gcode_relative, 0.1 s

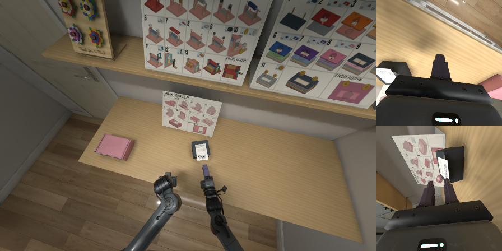R 342 -106 122, 96 13 -26, -26 -3 -97, 26. L 278 108 117, 19 -1 -98, 1 100 -1, 0. Base. Head 0 63. Camera 223 0 946, 45 0 -89, 0 -100 0

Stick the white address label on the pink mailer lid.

T1 G91 G1 X10.4 Y1.0 Z-9.4 A0.0 B0.1 C-0.3 S25.7
